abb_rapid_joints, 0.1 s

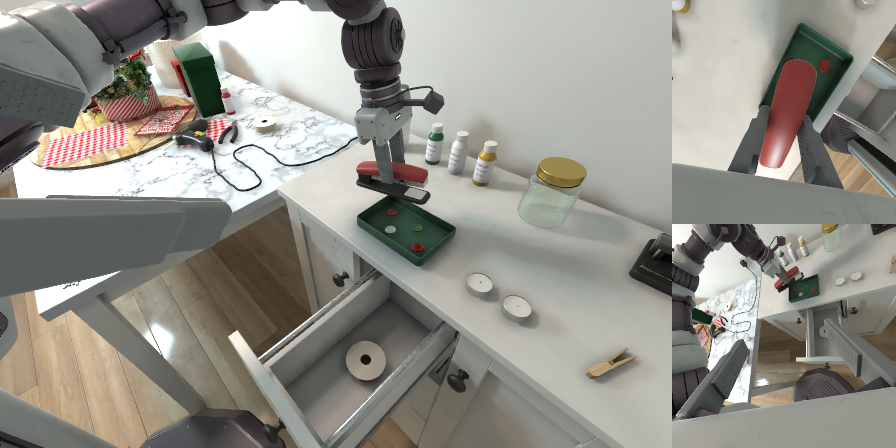R joints 117 25 -58 141 -64 4 -2, 324 89 1170, 23 75 -62, 80 -51 -31, 104. L joints 116 68 -117 94 -76 9 -96, 494 462 901, 18 -7 -98, -52 -85 -3, 35. Torso joints 648. Camera 444 -39 1243, -10 73 -68, 100 7 -7
T_ROB_R: MoveAbsJ [117.4,24.5,-58.3,141.3,-64.5,3.9,-2.4], vmax, fine, tool0;
T_ROB_R: g_MoveTo 104.0;
T_ROB_L: MoveAbsJ [116.4,68.5,-116.8,93.7,-76.2,8.8,-96.5], vmax, fine, tool0;
T_ROB_L: g_MoveTo 35.3;
Set_torso [647.5];

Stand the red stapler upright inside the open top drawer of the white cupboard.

T_ROB_R: MoveAbsJ [117.4,24.5,-58.4,141.4,-64.5,3.8,-2.4], vmax, fine, tool0;
T_ROB_L: MoveAbsJ [116.1,69.1,-114.3,108.0,-76.0,5.1,-77.3], vmax, fine, tool0;
T_ROB_L: g_MoveTo 0.0;
